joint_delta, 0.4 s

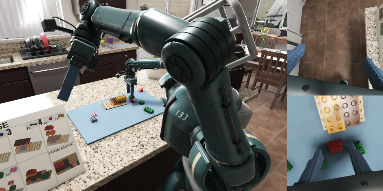R joints 80 113 -85 93 -85 84 -41, 232 -636 85, 3 2 -100, 37 -93 -1, 47. L joints 156 5 -119 79 -61 104 -118, 432 96 451, 39 49 -78, 28 -87 -41, 110. Torso joints 436. Base. Camera 300 500 646, -13 -88 -46, -99 14 1

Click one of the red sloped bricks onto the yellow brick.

R484502472507488467505500
